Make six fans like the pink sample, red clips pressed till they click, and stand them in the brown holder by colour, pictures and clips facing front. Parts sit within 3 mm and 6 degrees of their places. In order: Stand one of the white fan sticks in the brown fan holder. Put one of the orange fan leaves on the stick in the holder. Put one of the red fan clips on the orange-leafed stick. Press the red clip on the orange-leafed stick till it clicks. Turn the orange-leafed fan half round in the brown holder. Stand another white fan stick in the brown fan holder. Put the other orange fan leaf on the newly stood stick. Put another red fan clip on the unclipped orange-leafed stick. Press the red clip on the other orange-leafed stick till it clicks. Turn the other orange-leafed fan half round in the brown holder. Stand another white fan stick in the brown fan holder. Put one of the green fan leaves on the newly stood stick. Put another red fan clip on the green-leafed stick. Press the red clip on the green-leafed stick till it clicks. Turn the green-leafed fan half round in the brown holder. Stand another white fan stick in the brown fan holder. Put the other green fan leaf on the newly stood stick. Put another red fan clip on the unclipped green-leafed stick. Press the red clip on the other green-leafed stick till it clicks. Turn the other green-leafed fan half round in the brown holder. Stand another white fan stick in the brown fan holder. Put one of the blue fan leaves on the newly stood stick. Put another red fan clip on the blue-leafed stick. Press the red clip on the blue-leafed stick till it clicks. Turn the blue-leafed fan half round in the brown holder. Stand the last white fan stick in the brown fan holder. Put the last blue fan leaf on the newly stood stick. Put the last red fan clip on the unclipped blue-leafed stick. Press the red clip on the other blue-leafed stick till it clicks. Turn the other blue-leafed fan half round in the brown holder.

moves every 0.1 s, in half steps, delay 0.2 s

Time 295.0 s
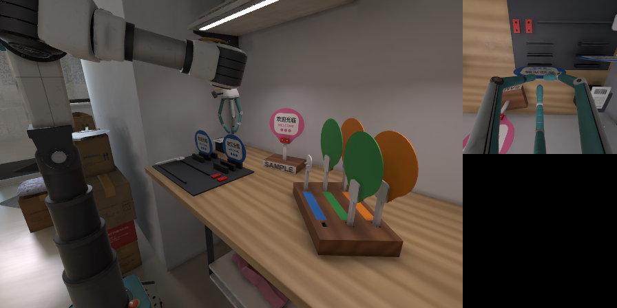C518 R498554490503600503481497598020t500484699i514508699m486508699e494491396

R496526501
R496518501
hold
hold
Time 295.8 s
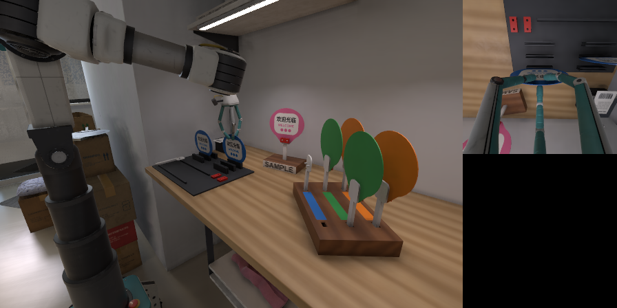C518 R497561490503600503481497598020t500484699i514508699m486508699e494495396

Rt500505500i496497500m504498500
Rt500505500i496497500m504498500
Rt500505500i496497500m504498500
Rt500505500i496498500m504498500
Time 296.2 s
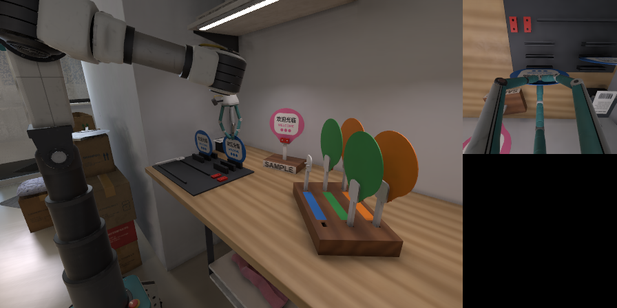C518 R497561490503600503481497598007t500491699i509505699m491506699e494495396

Ri496498500m499500500
Rt500504498i495498498m504497498
Rt500508496i489494495m511493495
Rt500513494i484490491m518489492
Ri484490492
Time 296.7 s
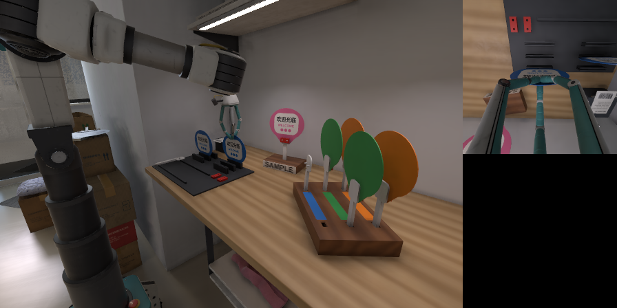C518 R497561490503600503481497598001t500495699i505504700m492505699e494495396

R497486499
R497464499
R496446499
R495442497
R495452497
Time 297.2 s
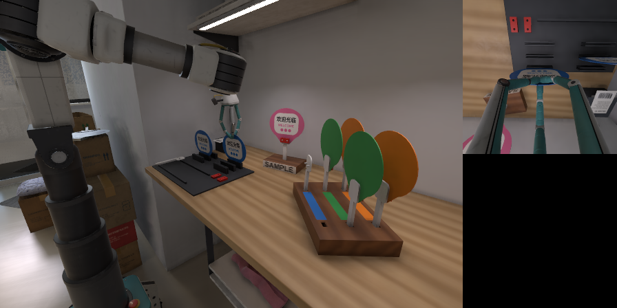C518 R497559490503600503481497598000t500496699i504503699m494504699e494494396

hold
hold
hold
hold
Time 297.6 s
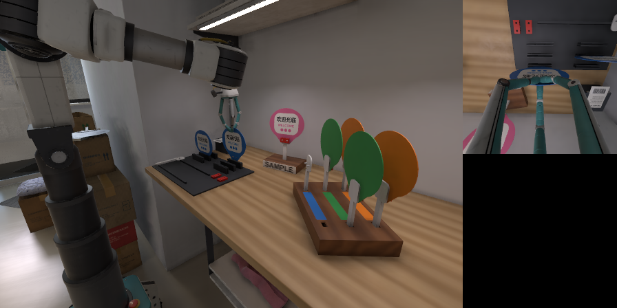C518 R497552489504600504481497598000t500496699i504503699m494504699e495491396

hold
R507494483500504500500
R519488462500510500500
R540480430500520500500e524494433
